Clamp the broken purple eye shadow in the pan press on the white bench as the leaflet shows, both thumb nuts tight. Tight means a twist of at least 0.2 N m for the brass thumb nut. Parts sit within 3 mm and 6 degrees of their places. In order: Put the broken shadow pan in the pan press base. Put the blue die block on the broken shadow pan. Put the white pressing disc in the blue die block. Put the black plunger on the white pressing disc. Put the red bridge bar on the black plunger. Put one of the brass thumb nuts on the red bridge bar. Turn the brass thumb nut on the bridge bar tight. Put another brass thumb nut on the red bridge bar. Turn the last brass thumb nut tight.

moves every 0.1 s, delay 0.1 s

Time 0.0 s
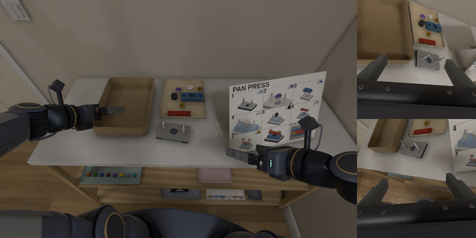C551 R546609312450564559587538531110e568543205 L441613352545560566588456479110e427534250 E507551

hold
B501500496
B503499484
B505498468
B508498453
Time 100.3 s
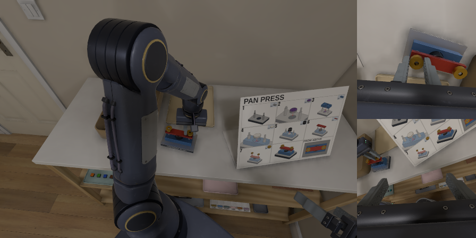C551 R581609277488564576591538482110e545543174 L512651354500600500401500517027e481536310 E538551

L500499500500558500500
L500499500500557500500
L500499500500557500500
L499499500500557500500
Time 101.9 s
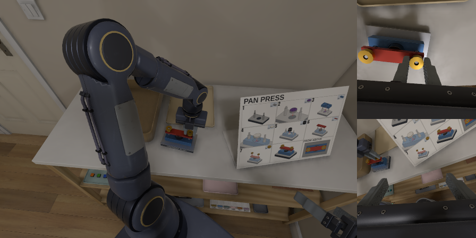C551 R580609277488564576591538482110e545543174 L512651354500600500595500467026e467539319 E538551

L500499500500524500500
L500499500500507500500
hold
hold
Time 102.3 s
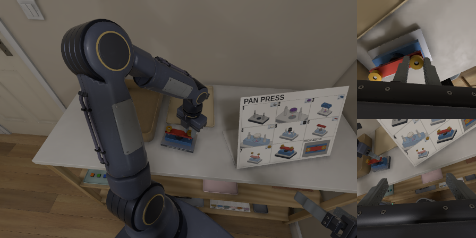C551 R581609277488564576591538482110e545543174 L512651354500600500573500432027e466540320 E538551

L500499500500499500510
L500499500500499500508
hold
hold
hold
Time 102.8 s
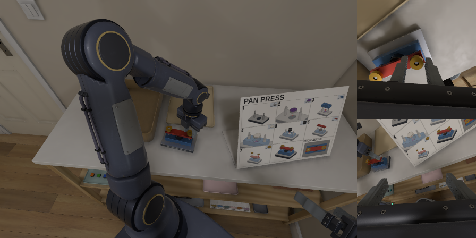C551 R581609277488564576591538482110e545543174 L512651355500600500573500432035e466540320 E538551

L499500499
L499500499500488500500
L499500499500466500500
L500499499500450500500
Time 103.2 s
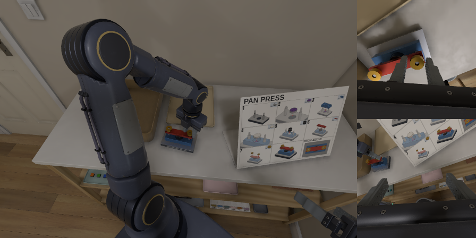C551 R581609277488564576591538482110e545543174 L512651355500600500581500441035e466540320 E538551

L500499499500444500500
L500500499501444500500
L500500499500444500500
L499499499500444500500
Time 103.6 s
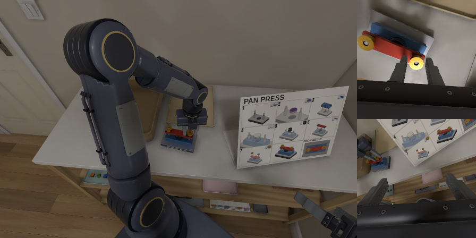C551 R581609277488564576591538482110e545543174 L512652354500600500599500517035e468539318 E538551

L499499500500444500500
L500500500500443500500
L500500500500445500500
L500499499500445501500
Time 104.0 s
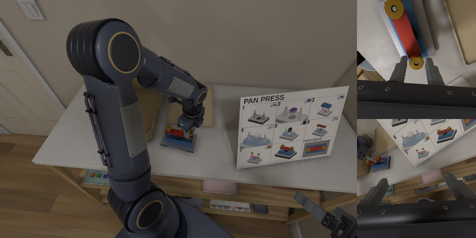C551 R581609277488564576591538482110e545543174 L512652354500600500556500583035e470538317 E538551

L499499499500443501500e511497494
L500500499500443500500
L500500499500444500500
L499500499500444500500
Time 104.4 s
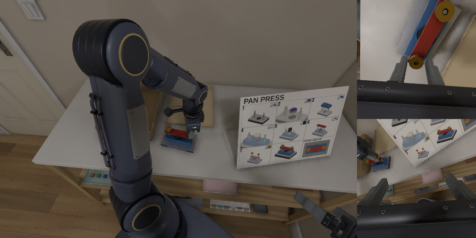C551 R581609277488564576591538482110e545543174 L512652354500600500478500598035e474537314 E538551

L500499500500445500500
L500499500500444500500
L500499500500443500500
L499500499500444500500
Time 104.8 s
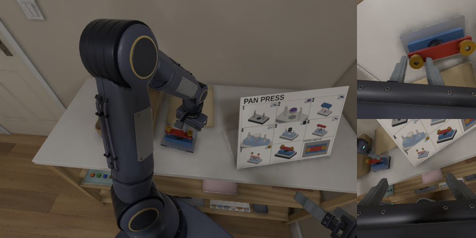C551 R581609277488564576591538482110e545543174 L512651355500600500415500552035e478536312 E538551

L499500499500444500500e515498491
L500500499500444500500
L500499499500443500500
L499499500500444500500
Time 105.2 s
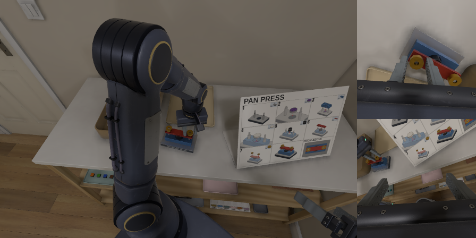C551 R580609277488564576591538482110e545543174 L512651354500600500403500475035e484535309 E538551

L499499500500443500500
L500500499500444501500
L500500499500444501500
L500500499500444500500
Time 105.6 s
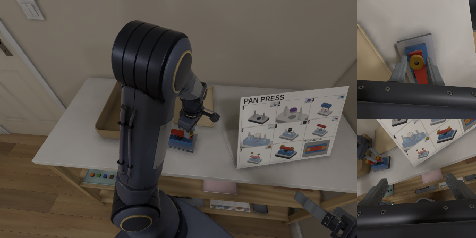C551 R581609277488564576591538482110e545543174 L512651354500600499453499412035e491535305 E538551

L499499500501445500500
L499500500501445500500
L500500499500444500500
L500500499500444500500
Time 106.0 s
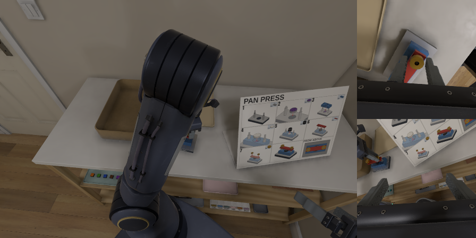C551 R580609277488564576591538482110e545543174 L512651355500600500531500405035e501537301 E538551

L499499500500445500500
L499499500500456500500
L500499500500478500500
hold
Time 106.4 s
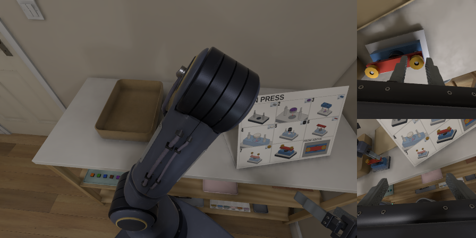C551 R580609277488564576591538482110e544543174 L512651355500600500584500446035e512541296 E538551

hold
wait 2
L499500499
L498501499
hold
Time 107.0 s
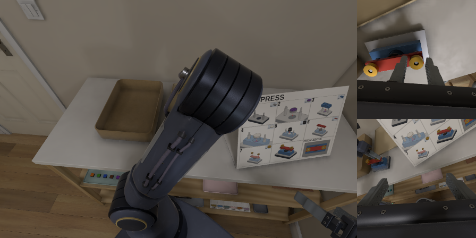C551 R580609277488564576591538482110e545543174 L512651354500600500585500447035e513541296 E538551

L499500500
hold
hold
L499499500500500500486
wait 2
L500500499
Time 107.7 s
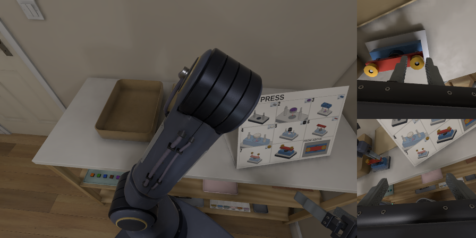C551 R580609277488564576591538482110e545543174 L511651355500600500585500447028e513541296 E538551

hold
hold
L499500500500504500494
L499500500500522500500
L499500500500543500500
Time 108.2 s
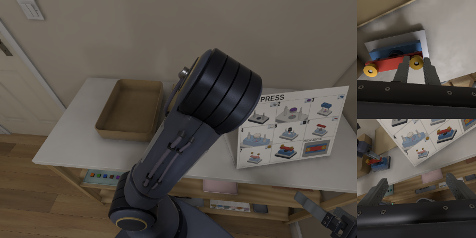C551 R580609277488564576591538482110e545543174 L512651354500600499584500445026e513541296 E538551

L499500500500554500500
L499500500500556499500
L499500500500556499500
L499500500500556499500
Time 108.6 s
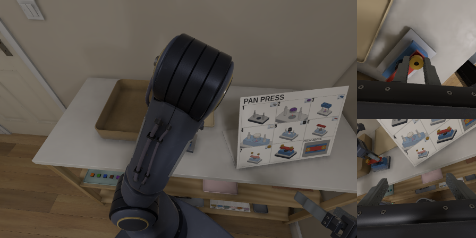C551 R580609277488564576591538482110e545543174 L512651355500600500530500405026e503537300 E538551

L499500500500557500500
L499500500500557500500
L499500500500556500500
L499500500500556500500
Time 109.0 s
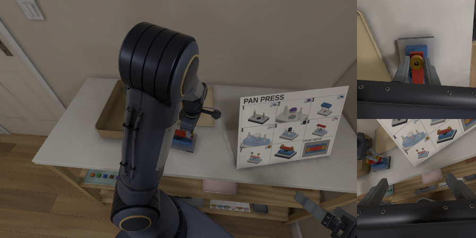C551 R580609277488564576591538482110e545543174 L512652354500600500451500413026e492536305 E538551

L499500500500555500500
L499500500499556500500
L499500500499557500500
L499500500500557500500
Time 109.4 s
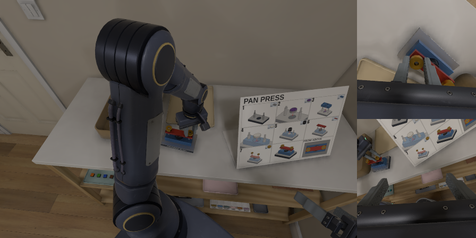C551 R580609277488564576591538482110e545543174 L512652354500600500403500474026e484535309 E538551

L499500500500556500500
L499500500500556500500
L499500500500557500500
L499500500500557500500
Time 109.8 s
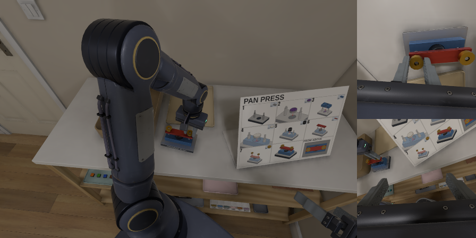C551 R580609277488564576591538482110e545543174 L512652354500600500415500552026e478536312 E538551

L499500500500555500500
L499500500500556500500
L499500500500556500500
L499500500500556500500
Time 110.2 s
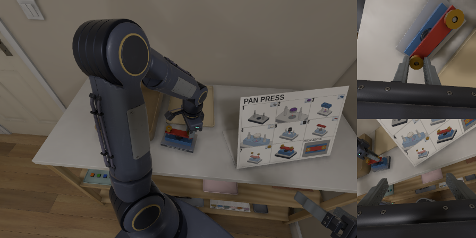C551 R580609277488564576591538482110e545543174 L512652354500600500480500598026e474537315 E538551

L499500500500556500500
L499500500500556500500
L499500500500556500500
L499500500500556500500
